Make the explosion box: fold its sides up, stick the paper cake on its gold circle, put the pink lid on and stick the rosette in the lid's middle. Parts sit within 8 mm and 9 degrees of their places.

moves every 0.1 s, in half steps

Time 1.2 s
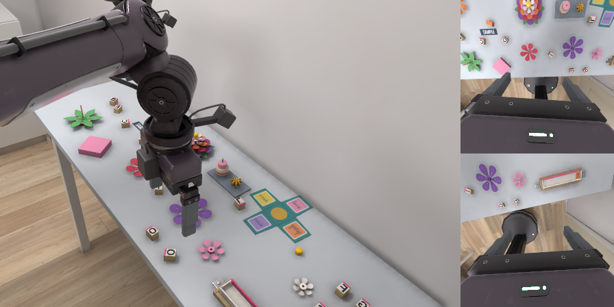C537 R484608362500600500553500415110e450527295 L454608456500600500553500415110e381527471

B550493461
B549493461
B548494462
B546494463
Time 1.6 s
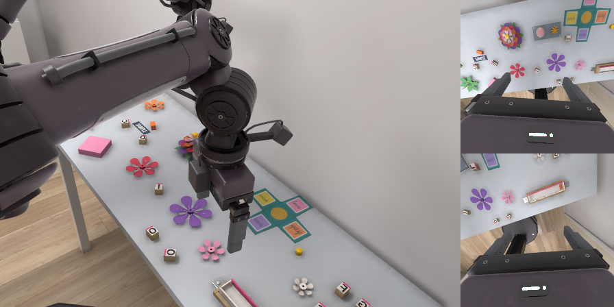C537 R505608355500600500541500409110e461527293 L488608453500600500541500409110e413527477

B543494466
B539495469
B535496472
B531497476
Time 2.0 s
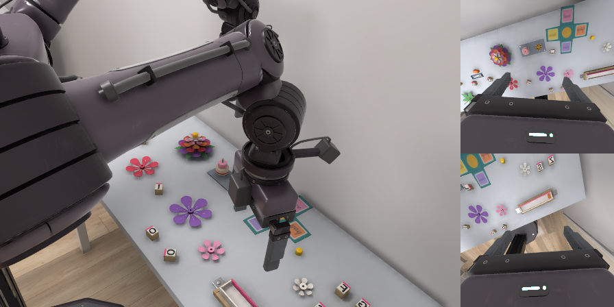C537 R519608348500600500533500405110e469527291 L511608447500600500533500405110e440527479

B525498480
B518498485
B512498491
B505499496
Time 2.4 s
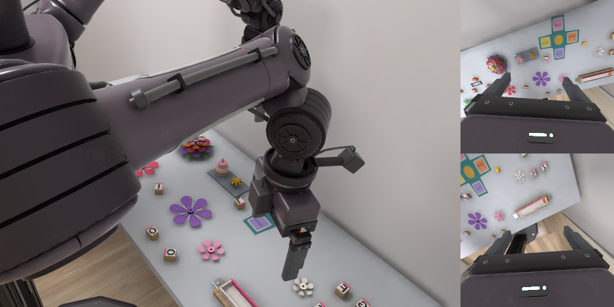C537 R524608345500600500529500404110e473527289 L520608445499600500529500404110e452527479

hold
hold
hold
hold
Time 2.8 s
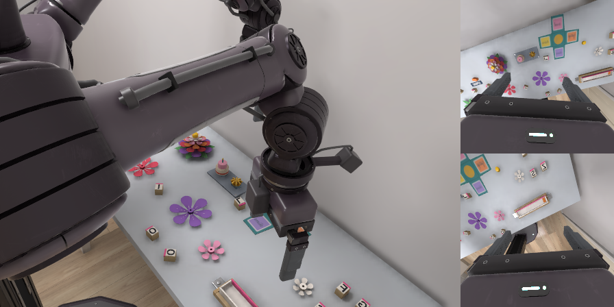C537 R523608345500600500529500404110e473527289 L520607444500600500529500404110e453527478

hold
hold
hold
hold
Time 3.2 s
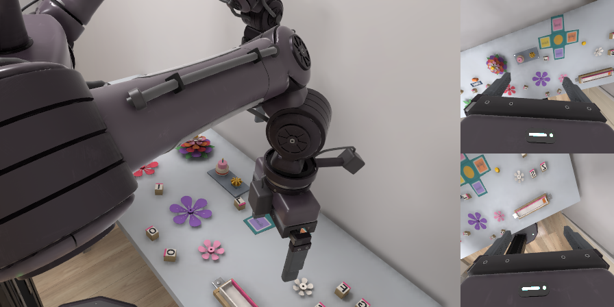C537 R524608345500600500529500404110e473527290 L520608444500600500529500404110e453527478

hold
hold
hold
R498498499501502498500
R499494494503504500500
